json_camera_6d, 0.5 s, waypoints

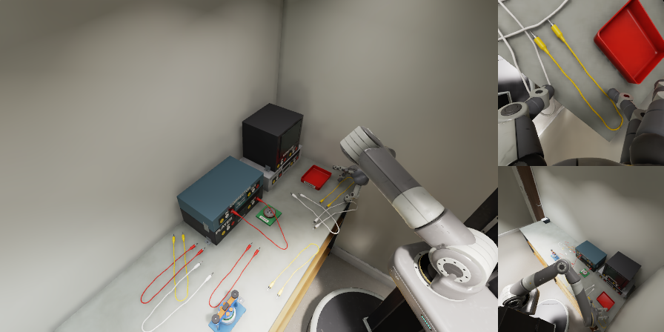R 501 118 1317, -34 59 73, -3 -79 62, 99, tips 0 -62 176, 30 124 157, 0 61 178, -30 125 157. Base. Camera 1017, -1 -75 -67
{"arm": {"position": [0.501, 0.118, 1.317], "rotation": [-0.940, -0.183, -0.286, -0.034, -0.787, 0.616], "gripper": 0.099, "thumb": [0.000, -0.062, 0.176], "index": [0.030, 0.124, 0.157], "middle": [0.000, 0.061, 0.178], "ring": [-0.030, 0.125, 0.157]}, "base": [0.000, 0.000, 0.000]}

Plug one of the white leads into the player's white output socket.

{"arm": {"position": [0.501, 0.073, 1.276], "rotation": [-0.940, -0.183, -0.287, -0.035, -0.786, 0.617], "gripper": 0.104, "thumb": [0.000, -0.065, 0.176], "index": [0.030, 0.124, 0.157], "middle": [0.000, 0.063, 0.178], "ring": [-0.030, 0.125, 0.157]}, "base": [0.000, 0.000, 0.000]}
